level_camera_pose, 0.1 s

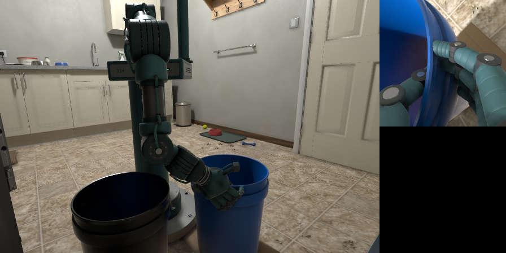R 139 381 641, 68 63 38, 4 49 -87, 7, tips 0 -13 144, 35 -5 141, 12 4 145, -12 20 146, -35 26 146. Camera 724, 0 22 98, 100 2 0
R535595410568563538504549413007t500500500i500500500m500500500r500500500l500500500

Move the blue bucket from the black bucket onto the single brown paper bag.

R534596411567563540504550414008t500500499i500501500m500501500r500501500
